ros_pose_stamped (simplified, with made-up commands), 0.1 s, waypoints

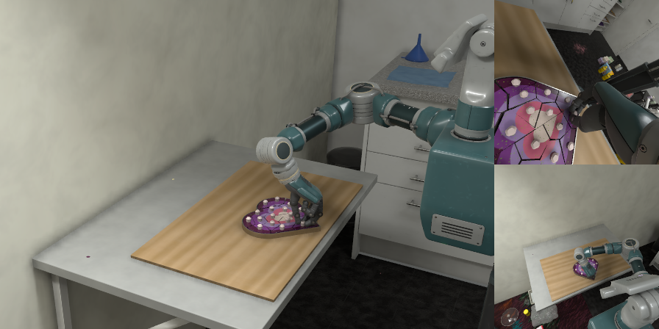R 418 -76 40, 9 7 -99, -85 -51 -11, 4, tips 14 38 124, 24 54 125, 7 60 125, -10 43 57, -22 42 51. Base. Camera -103 1299 849, 41 -82 -41, -89 -45 2
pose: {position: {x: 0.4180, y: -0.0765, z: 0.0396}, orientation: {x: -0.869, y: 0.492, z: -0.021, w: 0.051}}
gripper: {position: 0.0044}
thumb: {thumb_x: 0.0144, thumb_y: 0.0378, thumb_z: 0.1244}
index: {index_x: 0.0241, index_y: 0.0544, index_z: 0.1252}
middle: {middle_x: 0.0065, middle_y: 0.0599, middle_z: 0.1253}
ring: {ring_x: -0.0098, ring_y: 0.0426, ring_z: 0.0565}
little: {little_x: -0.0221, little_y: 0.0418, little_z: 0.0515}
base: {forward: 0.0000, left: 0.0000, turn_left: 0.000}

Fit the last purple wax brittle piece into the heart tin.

pose: {position: {x: 0.4179, y: -0.0764, z: 0.0377}, orientation: {x: -0.869, y: 0.492, z: -0.021, w: 0.051}}
gripper: {position: 0.0111}
thumb: {thumb_x: 0.0142, thumb_y: 0.0336, thumb_z: 0.1240}
index: {index_x: 0.0242, index_y: 0.0584, index_z: 0.1247}
middle: {middle_x: 0.0055, middle_y: 0.0635, middle_z: 0.1250}
ring: {ring_x: -0.0099, ring_y: 0.0428, ring_z: 0.0561}
little: {little_x: -0.0221, little_y: 0.0418, little_z: 0.0505}
base: {forward: -0.0003, left: -0.0006, turn_left: 0.000}
